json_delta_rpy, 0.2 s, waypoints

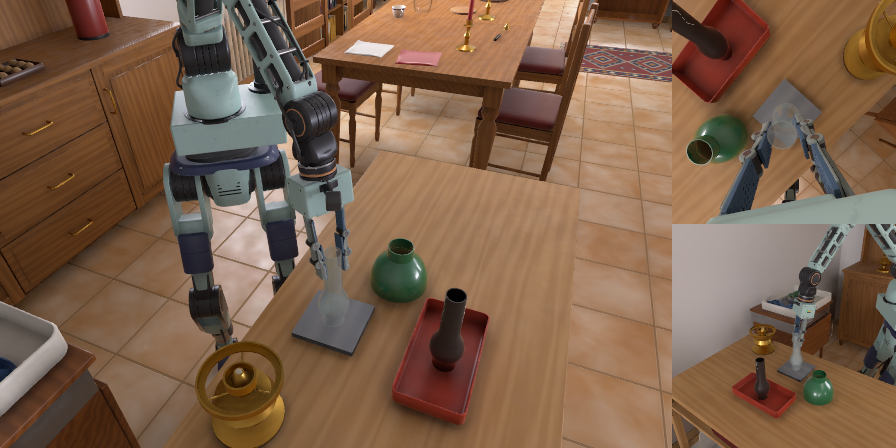R 527 187 954, 16 7 -98, 36 -93 0, 35. Camera 1181 65 1560, -78 16 -61, 21 98 -2

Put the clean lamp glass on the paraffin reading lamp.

{"arm": {"position": {"x": 0.0, "y": 0.0, "z": 11.0}, "grip": 0.16}}
